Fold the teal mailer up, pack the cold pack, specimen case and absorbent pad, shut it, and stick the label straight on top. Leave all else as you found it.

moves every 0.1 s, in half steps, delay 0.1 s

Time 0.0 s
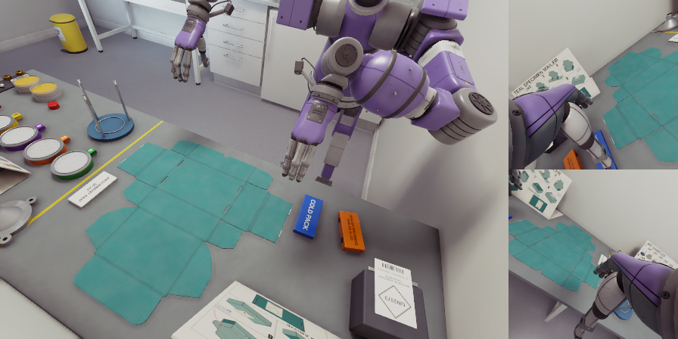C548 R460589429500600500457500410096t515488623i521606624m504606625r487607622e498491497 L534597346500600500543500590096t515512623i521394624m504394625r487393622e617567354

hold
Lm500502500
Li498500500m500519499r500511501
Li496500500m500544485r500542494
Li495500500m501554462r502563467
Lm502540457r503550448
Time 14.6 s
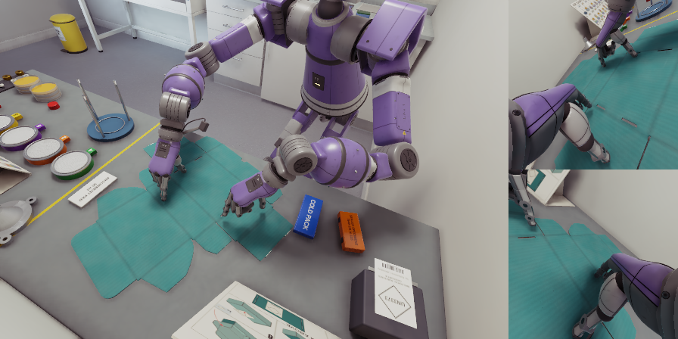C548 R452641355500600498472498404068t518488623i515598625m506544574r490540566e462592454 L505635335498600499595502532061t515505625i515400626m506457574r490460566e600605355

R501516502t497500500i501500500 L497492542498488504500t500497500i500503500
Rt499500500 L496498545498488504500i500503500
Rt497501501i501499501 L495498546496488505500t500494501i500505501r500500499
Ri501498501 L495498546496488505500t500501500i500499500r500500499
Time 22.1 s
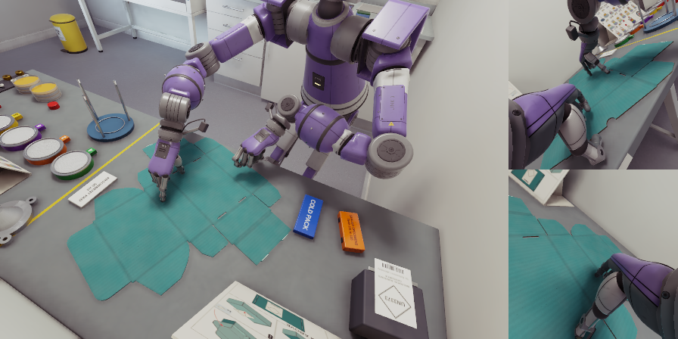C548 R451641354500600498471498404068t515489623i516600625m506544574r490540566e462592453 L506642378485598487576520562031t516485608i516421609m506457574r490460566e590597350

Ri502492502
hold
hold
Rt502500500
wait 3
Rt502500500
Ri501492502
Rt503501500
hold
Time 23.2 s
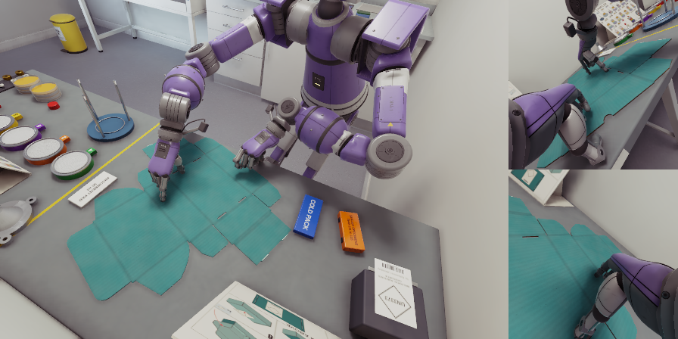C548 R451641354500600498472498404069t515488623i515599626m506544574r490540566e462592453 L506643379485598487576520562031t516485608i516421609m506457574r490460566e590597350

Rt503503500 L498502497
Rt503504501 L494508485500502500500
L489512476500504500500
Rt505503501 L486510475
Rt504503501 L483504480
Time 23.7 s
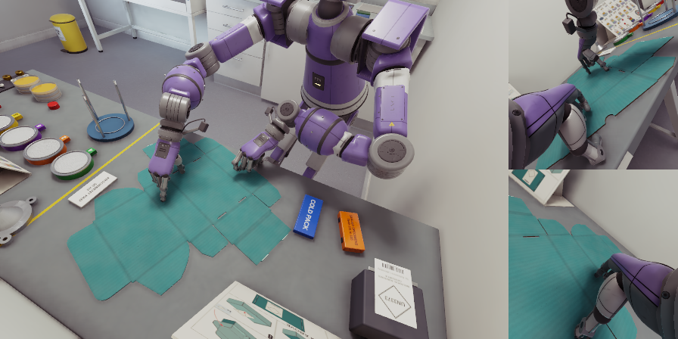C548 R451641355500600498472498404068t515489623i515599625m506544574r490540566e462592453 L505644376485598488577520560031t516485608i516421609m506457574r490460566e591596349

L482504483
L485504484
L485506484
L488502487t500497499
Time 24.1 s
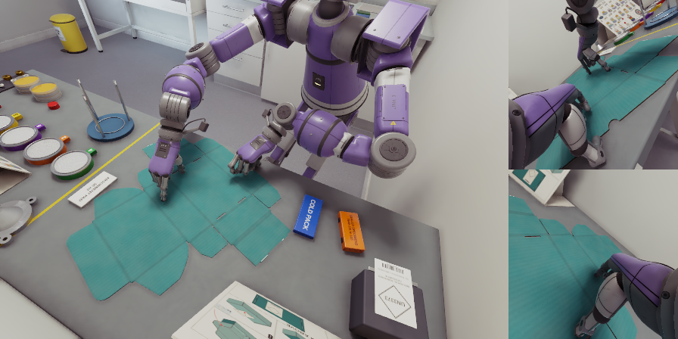C548 R451641355499600499472498404066t515490623i515599626m506544574r490540566e462592453 L503644374485598488578519560034t515488608i516421609m506457574r490460566e591595349

L490490490
Ri502494501 L490474490t501496499e495482494
Ri502494501 L486460488t501495499e490474490
L484454485t501495498
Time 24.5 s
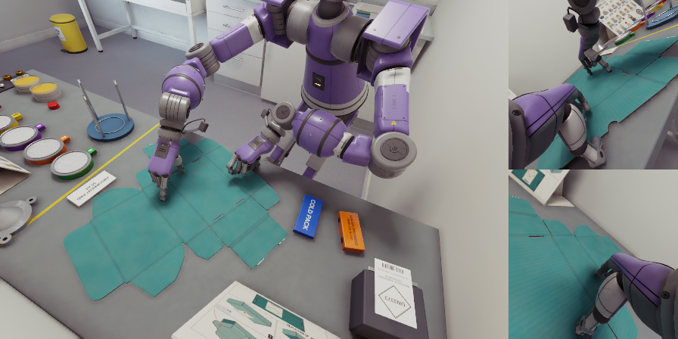C548 R451641354500600499472499404065t516491623i515598626m506544574r490540566e462592453 L502641372485598488577519560033t515487609i516421609m506457574r490460566e590592348

L482458483t500499499
Rt503501500 L489462488t500501500
L514480515
L536508538
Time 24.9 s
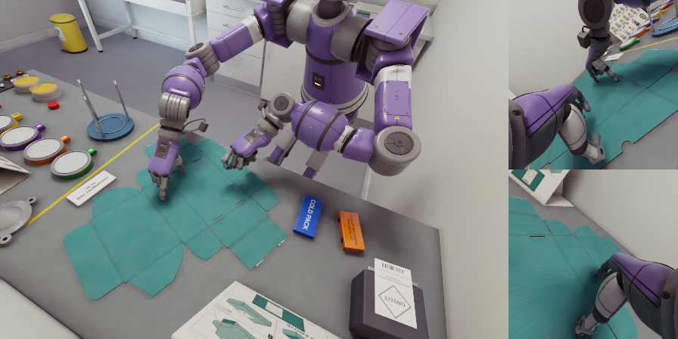C548 R451641354500600498472498404065t516491623i515598626m506544574r490540566e462592453 L499633369484598488577520560030t516484607i516421609m506457574r490460566e589589347

Ri501493502 L537550540t500501500e516530511
L524570525e514534515
Rt502500500 L512552513e509522508
Ri502494501
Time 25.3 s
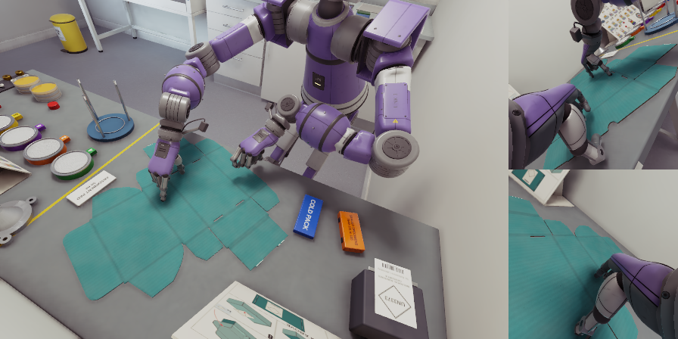C548 R451641355500600499472499404065t516491623i515598626m506544574r490540566e462592453 L505642376485598488577520560031t516485608i516421609m506457574r490460566e591595349

hold
Rt503501500i502495501 L499500498
hold
hold
hold
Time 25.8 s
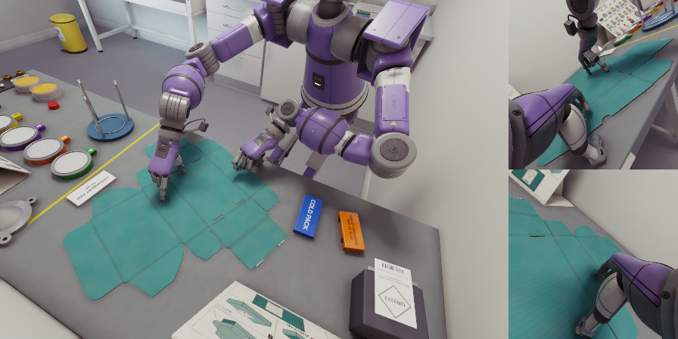C548 R451641355500600499472499404065t516491623i515598626m506544574r490540566e462592453 L506643376485598488577520560031t516485608i516421609m506457574r490460566e591595349

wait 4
L499502496
L495508484500504500500
L491512472500508500500
L486510471
L482504476
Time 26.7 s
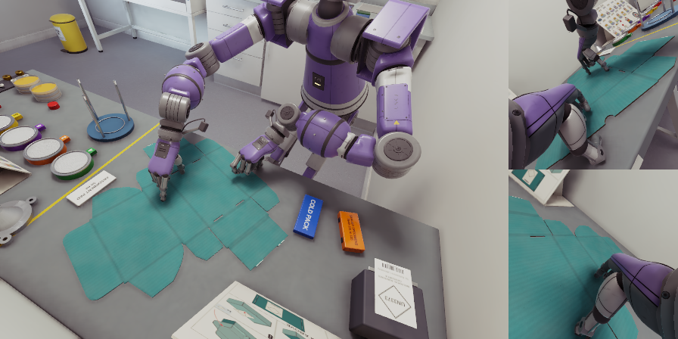C548 R451641355500600499472499404065t516491623i515598626m506544574r490540566e462592453 L504644372484598488579520558031t516485607i516421609m506457574r490460566e593594348

L481504482
L484504482
Rt503500500 L485504484t500498500
L486502488t500497500
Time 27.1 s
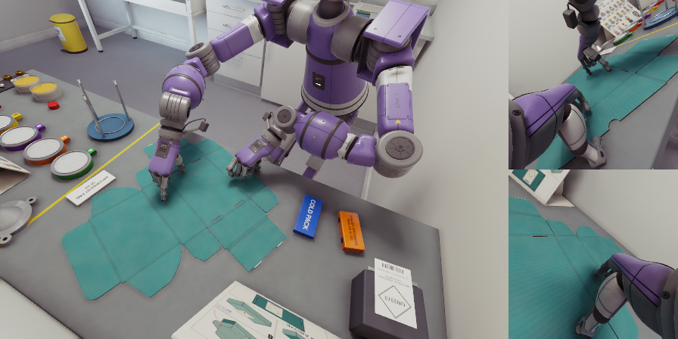C548 R451641355500600499472499404064t516492623i516598626m506544574r490540566e462592453 L502644370485598489580519557034t516488608i516421609m506457574r490460566e593593348

L488492491t500496500
L488478491500500503500
L486464488t501495499e496478491
L484454485t501494498e492470489
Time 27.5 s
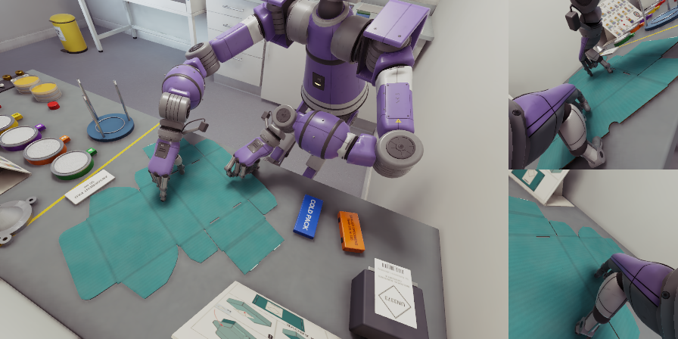C548 R451641354500600499472499404064t516492623i515598626m506544574r490540566e462592453 L501640369484598489580519557033t515487609i516421609m506457574r490460566e592591347

L480456483
L485462486t500500499
L509478508t500502500
L535498534
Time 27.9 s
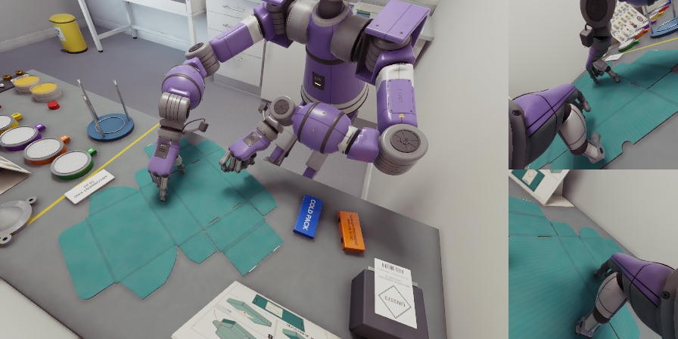C548 R451641354500600499472499404064t516492623i516598626m506544574r490540566e462592453 L498633367484598489579520557030t516484608i516421609m506457574r490460566e590587346

L543540541
L533570530e517536512
L516558515
L504526505
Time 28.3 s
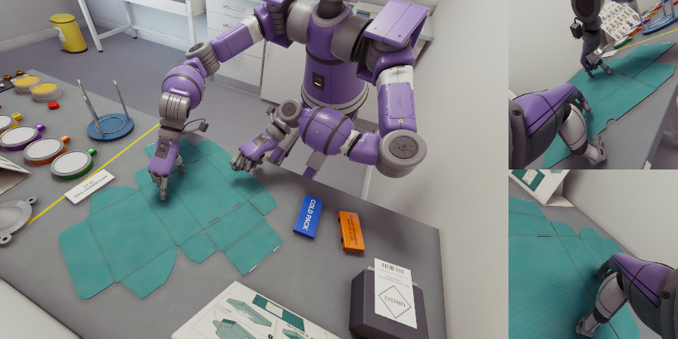C548 R451641354500600499472499404064t516492623i516598626m506544574r490540566e462592453 L505642373484598488579520557031t516485608i516421609m506457574r490460566e594593348

hold
Ri501496501
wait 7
Ri501497501
hold
hold
R497498500502504499500 L493490468500502500500
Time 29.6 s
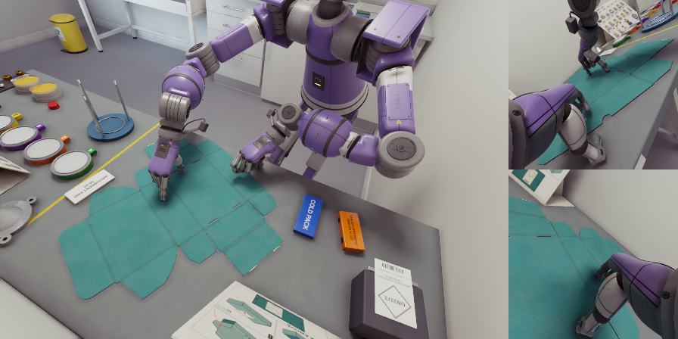C548 R451641355500600499472499404064t516492623i515598626m506544574r490540566e462592453 L505643373484598489579520557031t516485608i516421609m506457574r490460566e594593348

R492482496502510499500i501498500e495484494 L488480434500506500500
R484484489500514500500t500498500i501498500 L484486415500506500500
R482500489501516502500t497497500i499506498 L487502425500506500500
R487518492i499509498 L490520450
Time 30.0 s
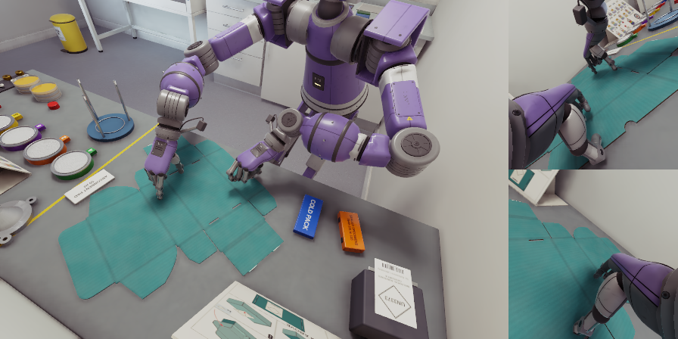C548 R449640353500600500464500407066t517490623i516597626m506544574r490540566e462590451 L502641359484598489582520554031t516485608i516421609m506457574r490460566e599587345

R495522496500504500500t498498500i499508498 L497528480
R505518504500498500500 L505522506500496500500e498508504
R512508509500492500500i500502499 L510510523500492500500
R515508514500488500500 L511508534500488500500t501502501
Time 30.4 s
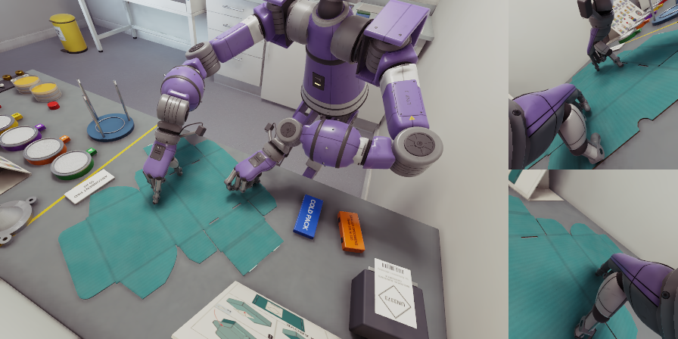C548 R449641353500600499464499407070t515489623i515604624m506544574r490540566e463591451 L503644358484598489581520556029t514483607i516421609m506457574r490460566e599588346

R518508514500486500500t500499500 L513508540500488500500t502503501
R519508516502488499500i501503499 L515508541500488500500t502504502
R515508514502490499500i501504499 L513504538500490500500t502505502
R510508510t501498499 L501486542t503505502
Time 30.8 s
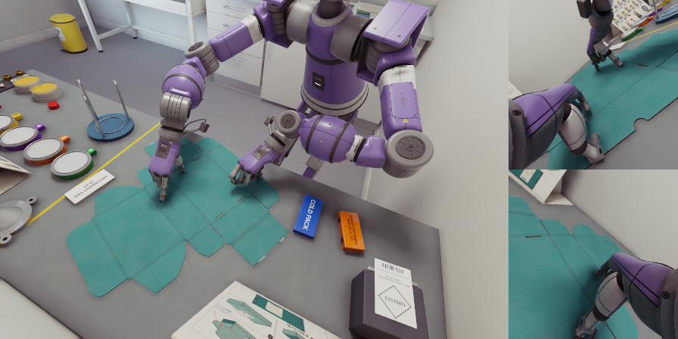C548 R452642356500600500472500404070t514489623i515604624m506544574r490540566e462591454 L505644365485598488576520562029t515483607i516421609m506457574r490460566e596592347

R506510505500496500500i501503499 L485468551t503505502e457502502
R502512503t502497499 L471470569t501502500e433508510
R501514502 L464486582500502500500t499499499e421522521
R500518503t503498499 L459502583e420530533
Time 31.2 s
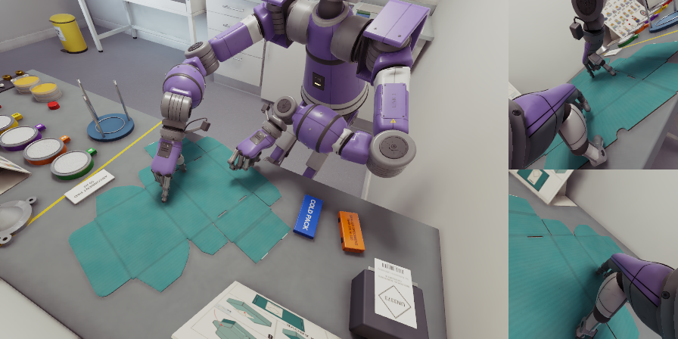C548 R452642356500600500473500404072t514488623i515607623m506544574r490540566e462591454 L501639379485598488576520562033t517487609i516421609m506457574r490460566e584595350

R501520504t503499499 L460510570t499498499e428528534
Rt503500500 L463514560e436524535
Rt504502500i501500500 L466516548e448522534
R501520504t504504501 L477512530e468512521
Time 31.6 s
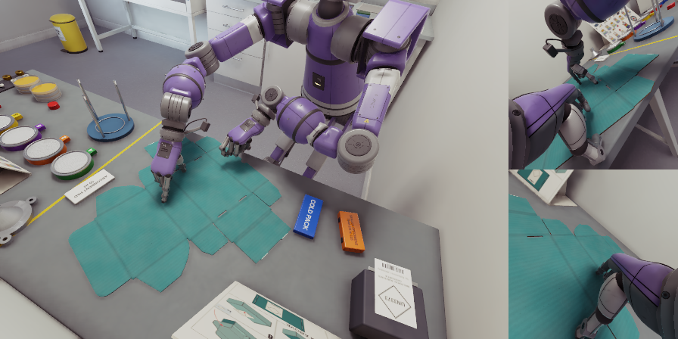C548 R452642356500600500473500404073t514488622i515607623m506544574r490540566e462591454 L493641391485598487576520562031t516485608i516421609m506457574r490460566e571600357

Rt505504501i501499500
Rt504505502i500498501
Rt506504501
hold
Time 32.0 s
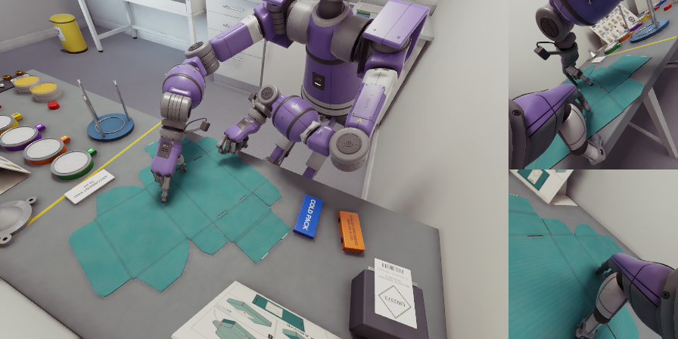C548 R452642356500600501473500404073t514488622i515607623m506544574r490540566e462591454 L492642393485598488576520562031t516485608i516421609m506457574r490460566e570600358

Rt506504501i500497501
hold
hold
Ri500496501
hold
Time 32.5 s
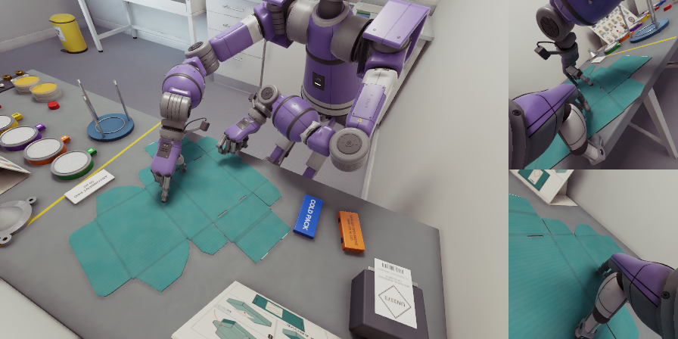C548 R452642356500600500474500403072t515488622i515607623m506544574r490540566e462591454 L492642393485598488576520562031t516485608i516421609m506457574r490460566e570600358

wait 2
Ri500495501
hold
Ri500494502 L496504495500502500500
Rt505505501i500492503 L493514488500504500500
Ri500489503 L491518482500506500500
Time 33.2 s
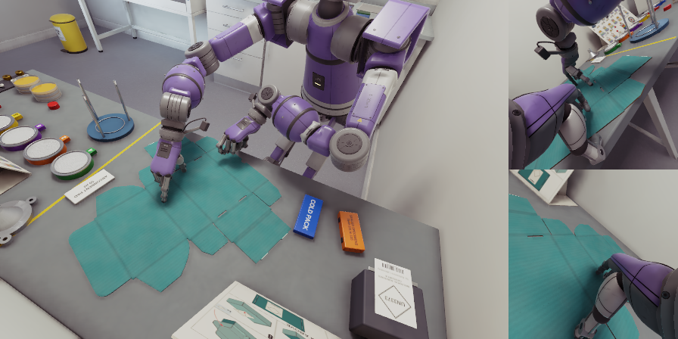C548 R452642356500600500474500403072t515488622i515607623m506544574r490540566e462591454 L492642392485598488577520561031t516485608i516421609m506457574r490460566e570600358

Rt504505501i500488503 L492512483
Ri500487503 L492504489
Ri501487503 L491504492
Ri501487503 L491504492
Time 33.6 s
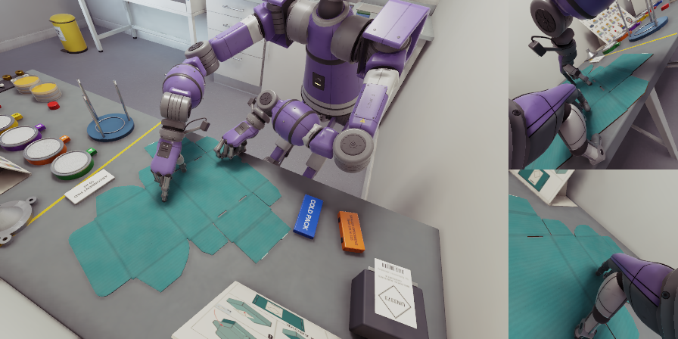C548 R452642356500600500474500403071t515488622i515604624m506544574r490540566e462591454 L490644390484598488578520559031t516485607i516421609m506457574r490460566e572600357

L491504492
Ri501488503 L490504490t500500501
Ri501489503 L490504490
L492504489
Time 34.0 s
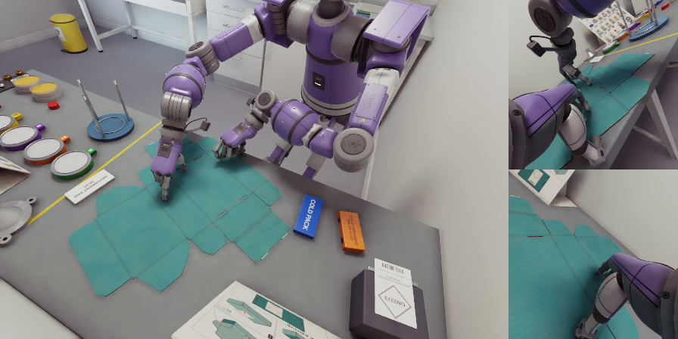C548 R452642356499600499474499404070t515488622i515602624m506544574r490540566e462591454 L490644389485598488578519559033t516487608i516421609m506457574r490460566e571600357

Rt504504501 Lt500497500
L493506490
Lt499495499
hold
Lt499494499
hold
Lt499494499
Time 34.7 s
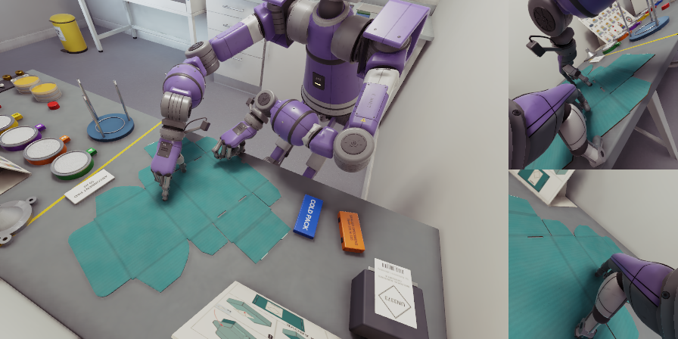C548 R452641356499600499474499404068t515489622i515601625m506544574r490540566e462591454 L489644389485598489578519559033t516488609i516421609m506457574r490460566e571599357

hold
Lt499493498
hold
Lt499493498
Lt499493498
hold
Ri501491502
Ri502491502 L493500490t499493498
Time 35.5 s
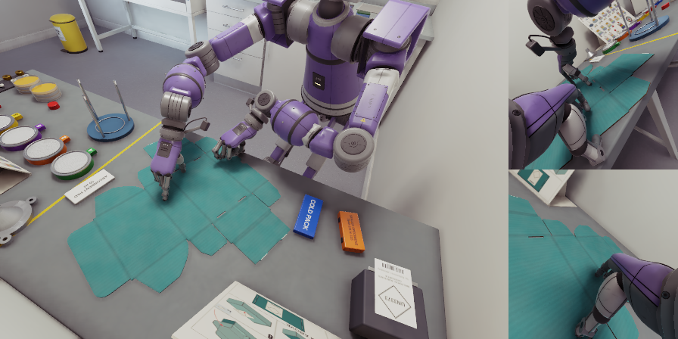C548 R452641356499600499474499404067t514490623i515601625m506544574r490540566e462591454 L489644389485598489578519559031t516485608i516421609m506457574r490460566e571600357

L490496490
L489490488
R504524505 L489484488
L489478488
L489476488
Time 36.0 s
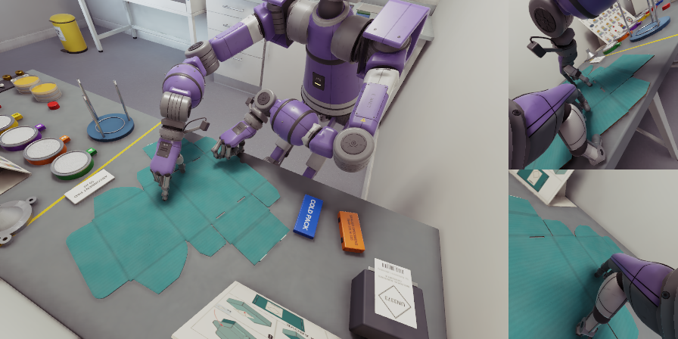C548 R452641356499600499473499404065t514492623i516600625m506544574r490540566e462591454 L489642389485598489578519559031t516485608i516421609m506457574r490460566e571599356

L488474487e494482492
L486474485e493480490
L488480487t498493497
hold
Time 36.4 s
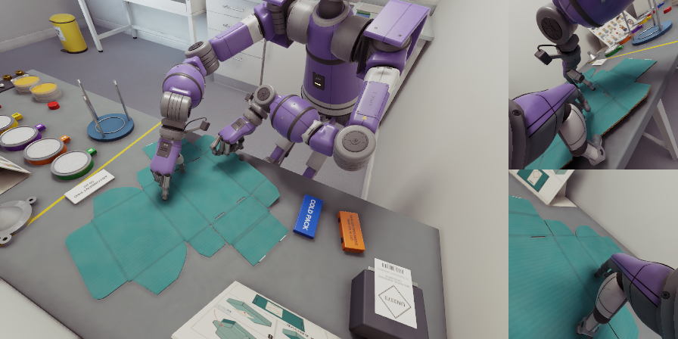C548 R452641356499600499473499404064t514493623i516599625m506544574r490540566e462591454 L488638388485598489578519559031t516486608i516421609m506457574r490460566e570596355

hold
hold
Ri501492502
Lt499494497
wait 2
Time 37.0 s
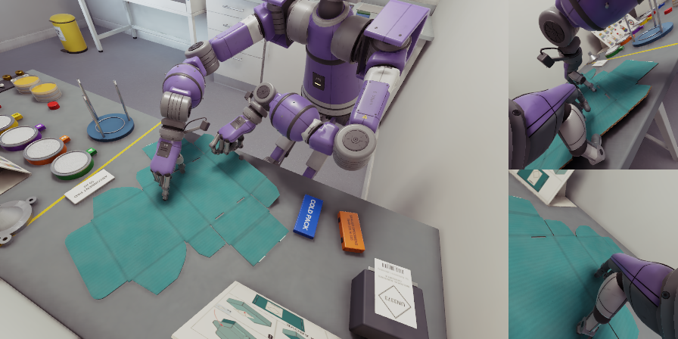C548 R452641356499600499473499404064t513493623i516599626m506544574r490540566e462591454 L488637387485598488578519559031t516485608i516421609m506457574r490460566e570596355

hold
Ri501493501
Lt499495497
Ri501494501
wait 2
Ri501493502
R504526505500502497500i501492502
R502524506498502491500 L490492487498494501500t499496498
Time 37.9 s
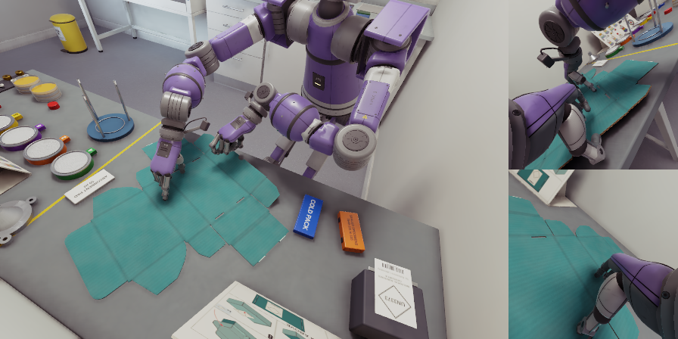C548 R452641356499600499473499404063t513493623i515599626m506544574r490540566e462591454 L488637387485598488578519559030t516484608i516421609m506457574r490460566e570596355

R502524506497500482500 L488486484498490501500
R502524506495500476500 L486482481500486500500
R501524504494500475500i501493501 L487482480500484500500
L486482478498484501500t499496498
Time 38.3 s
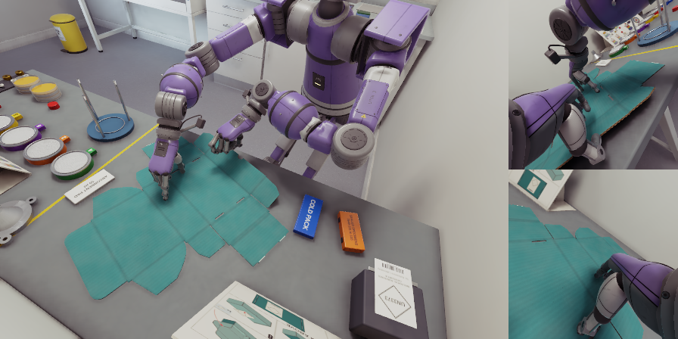C548 R452641356511599496473499404062t512493623i515597626m506544574r490540566e462592455 L487634386486598488574519564030t515484608i516421609m506457574r490460566e567595356

Ri501495501 L488484481500486503500t499497498
L510494493500496503500
R506526505500502497500 L538512507500506500500t500501500
R506526505i500496501 L563538501500512500500t501503502e562508479
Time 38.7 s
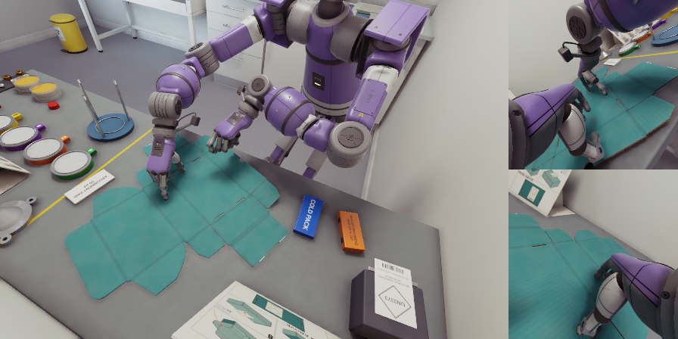C548 R452641355515599495473499404063t513492623i516596626m506544574r490540566e462592455 L488632384486598487570520568027t515481606i516421609m506457574r490460566e569595355

L572560479500514500500t501503502e590508473
L567552455500514500500t501502501e600496470
Ri500497500 L556532448500514500500e596484471
L535514459
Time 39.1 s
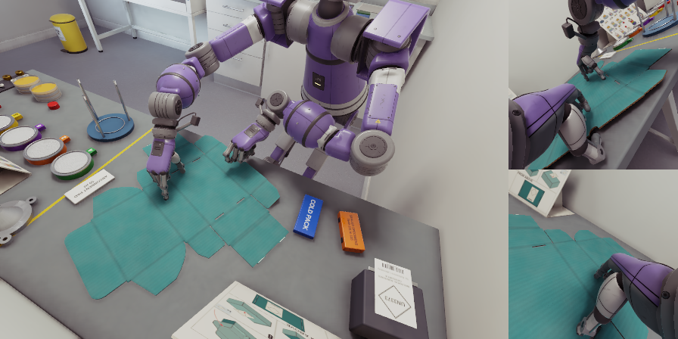C548 R452641355515599495473499404063t513492623i516596626m506544574r490540566e462592455 L501641379484598488576520561031t516485608i516421609m506457574r490460566e588595349

Ri500498500 L512506483
hold
hold
Ri500497501 L499500498
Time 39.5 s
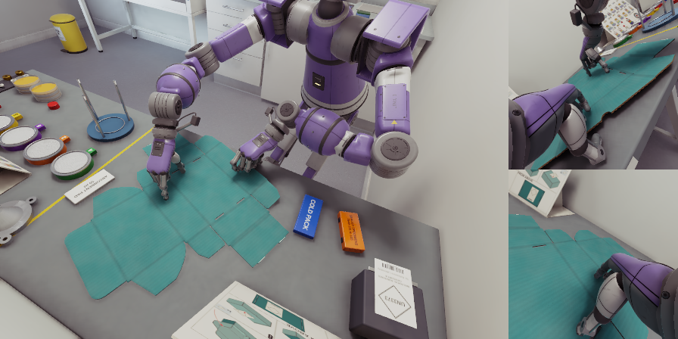C548 R452641355516599495473499404063t514492623i516597626m506544574r490540566e462592455 L504643376484598488578520559031t516485608i516421609m506457574r490460566e591594349

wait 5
Ri500498500
hold
hold
hold
L494506489502502499500
